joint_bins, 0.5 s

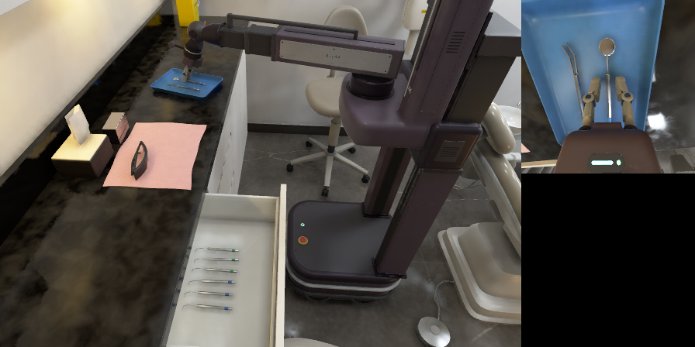R joints 15 78 77 5 -70 2, 730 -167 283, 35 0 -94, -29 -95 -10, 21. Torso joints 694. Camera 353 1057 914, 5 -73 -68, -100 -7 0

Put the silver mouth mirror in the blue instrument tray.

130 114 114 137 157 124 77 127
